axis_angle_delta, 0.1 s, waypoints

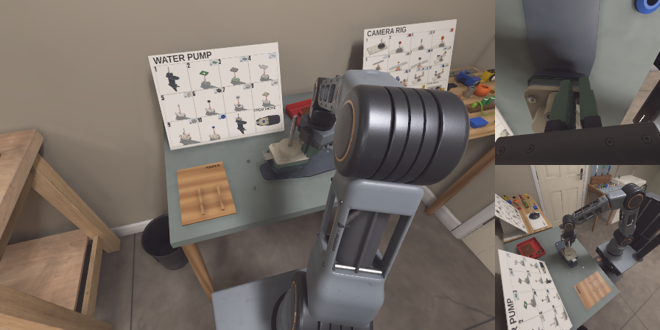R 449 -156 95, 2 3 -100, -97 -25 -3, 9. Base. Head -14 49. Camera 16 147 590, 64 -16 -75, -25 -97 0

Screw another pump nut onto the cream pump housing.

position: -0.6 0.1 0.0; rotation: 0.04 0.04 -1.00 23.2; gripper: 0.0
base: 0.0 0.0 0.0
head: 0.3 -0.1
